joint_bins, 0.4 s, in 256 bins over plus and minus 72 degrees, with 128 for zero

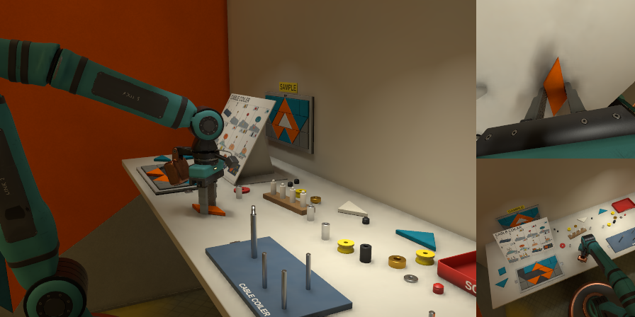R joints 25 -17 131 0 66 -140, 417 -164 16, 0 0 -100, -90 -43 0, 36. Camera -245 -1051 389, 64 74 -22, 75 -66 -3

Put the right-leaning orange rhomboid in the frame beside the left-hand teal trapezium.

118 125 121 128 138 138 72
